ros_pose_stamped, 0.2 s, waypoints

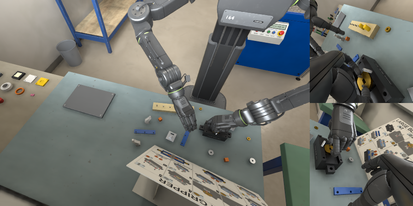R 565 -135 80, 13 18 -98, 69 70 22, 81, tips 13 -10 103, 18 89 104, 3 90 105, -11 90 102, -24 88 86. L 555 -4 36, 21 1 -98, 2 100 1, 17, tips 14 -18 91, 14 -58 92, 5 -37 56, -8 -35 51, -18 -34 46. Base. Camera 894 -164 677, -52 -18 -84, -30 95 -1
right_pose: {position: {x: 0.5649, y: -0.1348, z: 0.0797}, orientation: {x: 0.375, y: 0.920, z: 0.107, w: 0.025}}
right_gripper: {position: 0.0806}
right_thumb: {thumb_x: 0.0125, thumb_y: -0.0105, thumb_z: 0.1033}
right_index: {index_x: 0.0177, index_y: 0.0890, index_z: 0.1043}
right_middle: {middle_x: 0.0033, middle_y: 0.0896, middle_z: 0.1053}
right_ring: {ring_x: -0.0105, ring_y: 0.0900, ring_z: 0.1022}
right_little: {little_x: -0.0237, little_y: 0.0879, little_z: 0.0857}
left_pose: {position: {x: 0.5553, y: -0.0044, z: 0.0361}, orientation: {x: 0.009, y: 0.994, z: 0.005, w: 0.107}}
left_gripper: {position: 0.0170}
left_thumb: {thumb_x: 0.0135, thumb_y: -0.0180, thumb_z: 0.0912}
left_index: {index_x: 0.0141, index_y: -0.0584, index_z: 0.0920}
left_middle: {middle_x: 0.0054, middle_y: -0.0366, middle_z: 0.0564}
left_ring: {ring_x: -0.0083, ring_y: -0.0346, ring_z: 0.0506}
left_little: {little_x: -0.0177, little_y: -0.0343, little_z: 0.0456}
base: {forward: 0.0000, left: 0.0000, turn_left: 0.000}

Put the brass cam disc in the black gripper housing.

right_pose: {position: {x: 0.5647, y: -0.1344, z: 0.0799}, orientation: {x: 0.378, y: 0.919, z: 0.112, w: 0.020}}
right_thumb: {thumb_x: 0.0125, thumb_y: -0.0103, thumb_z: 0.1033}
right_index: {index_x: 0.0178, index_y: 0.0890, index_z: 0.1043}
right_ring: {ring_x: -0.0106, ring_y: 0.0899, ring_z: 0.1022}
left_pose: {position: {x: 0.5554, y: -0.0043, z: 0.0317}, orientation: {x: 0.009, y: 0.994, z: 0.005, w: 0.107}}
left_gripper: {position: 0.0137}
left_thumb: {thumb_x: 0.0132, thumb_y: -0.0191, thumb_z: 0.0904}
left_index: {index_x: 0.0149, index_y: -0.0546, index_z: 0.0906}
left_middle: {middle_x: 0.0054, middle_y: -0.0369, middle_z: 0.0561}
left_ring: {ring_x: -0.0083, ring_y: -0.0351, ring_z: 0.0500}
left_little: {little_x: -0.0180, little_y: -0.0338, little_z: 0.0447}
base: {forward: 0.0000, left: -0.0001, turn_left: 0.000}
